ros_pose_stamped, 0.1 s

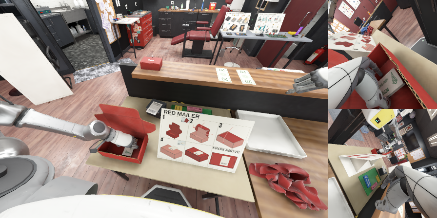R 598 -485 357, 38 17 -91, -28 96 6, 22, tips 14 24 134, 16 78 135, 7 47 81, -11 43 72. L 365 260 20, 21 0 -98, 0 100 0, 44, tips 12 -10 134, 17 -92 135, 7 -47 80, -11 -43 71. Base. Head 10 48. Camera 132 13 660, 66 12 -75, 17 -98 0
right_pose: {position: {x: 0.5978, y: -0.4851, z: 0.3567}, orientation: {x: -0.131, y: 0.968, z: 0.058, w: 0.205}}
right_gripper: {position: 0.0219}
right_thumb: {thumb_x: 0.0142, thumb_y: 0.0241, thumb_z: 0.1342}
right_index: {index_x: 0.0163, index_y: 0.0776, index_z: 0.1354}
right_middle: {middle_x: 0.0069, middle_y: 0.0467, middle_z: 0.0805}
right_ring: {ring_x: -0.0110, ring_y: 0.0435, ring_z: 0.0716}
left_pose: {position: {x: 0.3646, y: 0.2595, z: 0.0200}, orientation: {x: -0.003, y: 0.994, z: -0.002, w: 0.108}}
left_gripper: {position: 0.0437}
left_thumb: {thumb_x: 0.0119, thumb_y: -0.0096, thumb_z: 0.1337}
left_index: {index_x: 0.0165, index_y: -0.0918, index_z: 0.1352}
left_middle: {middle_x: 0.0069, middle_y: -0.0471, middle_z: 0.0798}
left_ring: {ring_x: -0.0105, ring_y: -0.0432, ring_z: 0.0709}
base: {forward: 0.0000, left: 0.0000, turn_left: 0.000}
head: {pan: 0.175, tilt: 0.838}

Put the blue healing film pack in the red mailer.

right_pose: {position: {x: 0.5979, y: -0.4850, z: 0.3567}, orientation: {x: -0.130, y: 0.968, z: 0.058, w: 0.205}}
right_gripper: {position: 0.0224}
right_thumb: {thumb_x: 0.0139, thumb_y: 0.0240, thumb_z: 0.1342}
right_index: {index_x: 0.0162, index_y: 0.0778, index_z: 0.1354}
right_middle: {middle_x: 0.0068, middle_y: 0.0466, middle_z: 0.0805}
right_ring: {ring_x: -0.0110, ring_y: 0.0435, ring_z: 0.0713}
left_pose: {position: {x: 0.3655, y: 0.2593, z: 0.0354}, orientation: {x: -0.003, y: 0.994, z: -0.002, w: 0.108}}
left_gripper: {position: 0.0438}
left_thumb: {thumb_x: 0.0125, thumb_y: -0.0092, thumb_z: 0.1340}
left_index: {index_x: 0.0165, index_y: -0.0920, index_z: 0.1352}
left_middle: {middle_x: 0.0069, middle_y: -0.0472, middle_z: 0.0800}
left_ring: {ring_x: -0.0104, ring_y: -0.0431, ring_z: 0.0710}
base: {forward: 0.0000, left: -0.0001, turn_left: 0.000}
